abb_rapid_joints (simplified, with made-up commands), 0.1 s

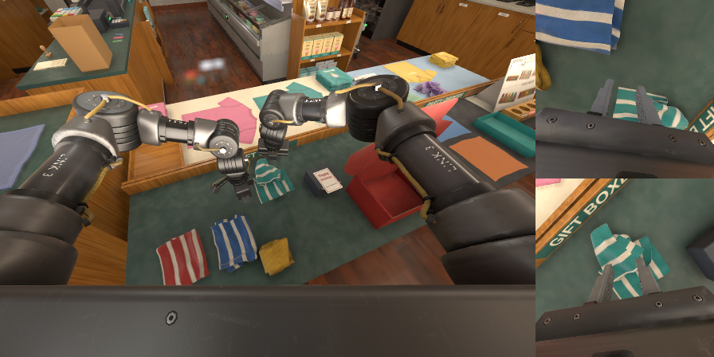R joints 90 -2 -111 67 -65 -9 -15, 633 -22 945, 31 -1 -95, -6 -100 -1, 35. L joints 86 15 -109 101 -66 -9 105, 473 87 906, 3 -8 -100, 94 34 0, 35. Torso joints 822. Base. Head 0 54. Camera 123 0 1508, 58 0 -81, 0 -100 0
T_ROB_R: MoveAbsJ [89.6,-2.2,-111.1,67.5,-64.9,-9.4,-15.5], v10, fine, tool0;
T_ROB_R: g_MoveTo 35.3;
T_ROB_L: MoveAbsJ [85.6,14.9,-108.9,101.4,-66.3,-9.3,104.8], v10, fine, tool0;
T_ROB_L: g_MoveTo 34.9;
Set_torso [822.2];
Set_base [0.0,0.0,0.0];
Set_head [0.0,54.4];

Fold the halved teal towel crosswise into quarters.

T_ROB_R: MoveAbsJ [88.8,-1.3,-109.1,67.6,-69.2,-8.8,-7.2], v100, fine, tool0;
T_ROB_L: MoveAbsJ [84.9,13.6,-109.0,99.4,-65.9,-9.4,104.2], v80, fine, tool0;
Set_base [0.3,0.0,0.0];
Set_head [-0.1,54.4];
